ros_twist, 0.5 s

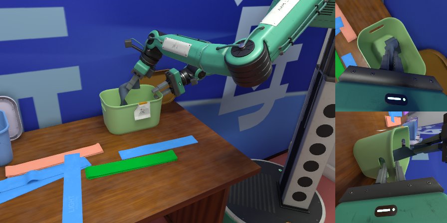R 592 213 120, 69 62 -38, 28 25 93, 20. L 672 295 178, 52 4 -85, 6 -100 -1, 9. Camera 313 1194 593, 20 -86 -48, -97 -25 5

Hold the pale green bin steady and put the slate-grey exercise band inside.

right_twist: {linear: {x: 0.000, y: 0.000, z: 0.000}, angular: {x: 0.00, y: 0.00, z: 0.00}}
right_gripper: {position: 0.017}
left_twist: {linear: {x: 0.036, y: -0.005, z: -0.130}, angular: {x: -0.01, y: 0.06, z: 0.00}}
left_gripper: {position: 0.049}
